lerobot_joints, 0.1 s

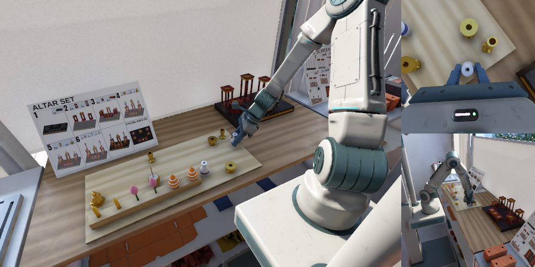R joints 40 34 35 134 49 12 -120, 463 31 41, 24 42 -87, 87 -49 0, 35. Torso joints 435. Base. Camera -99 413 587, 74 -30 -60, -41 -91 -6
{"j1.pos": 40.4, "j2.pos": 33.8, "j3.pos": 34.6, "j4.pos": 134.0, "j5.pos": 48.9, "j6.pos": 12.3, "j7.pos": -120.2, "grip.pos": 32, "t1.pos": 435.1, "forward.pos": 0.0, "left.pos": 0.0, "turn_left.pos": 0.0}

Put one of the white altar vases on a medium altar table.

{"j1.pos": 38.2, "j2.pos": 27.3, "j3.pos": 31.9, "j4.pos": 133.8, "j5.pos": 47.1, "j6.pos": 18.3, "j7.pos": -115.6, "grip.pos": 29, "t1.pos": 435.2, "forward.pos": 0.0, "left.pos": 0.0, "turn_left.pos": 0.0}
